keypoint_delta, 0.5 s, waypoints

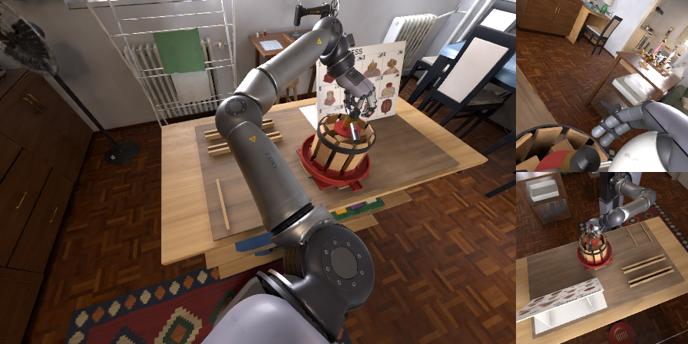R 277 299 450, 30 95 11, 61 -10 -79, 40, tips 12 13 105, 20 65 105, 5 66 105, -9 35 51. Base. Head -46 53. Camera 554, 0 80 60, 100 0 0

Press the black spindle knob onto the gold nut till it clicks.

R419460463481507485485505478t500499500i500500500m500501500r500499504 B500500500
